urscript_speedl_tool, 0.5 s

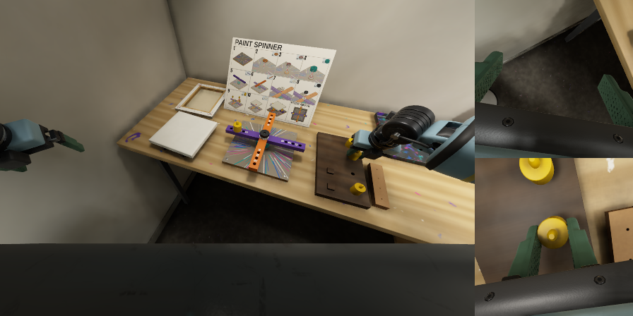R 428 455 362, 12 94 33, 94 1 -35, 30. L -461 314 241, -22 90 38, 86 0 51, 110. Base. Head 0 53. Camera 505, 0 80 60, 100 0 0

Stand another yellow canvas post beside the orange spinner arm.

speedl(in_tool([-0.018, -0.131, -0.161, 0.11, -0.01, -0.29]), a=5) # right
rq_move(252) # right
speedl(in_tool([0.000, 0.000, 0.000, 0.00, 0.00, 0.00]), a=5) # left
rq_move(0) # left
set_base([0.000, 0.000, 0.000])
set_head([0.00, 0.00])
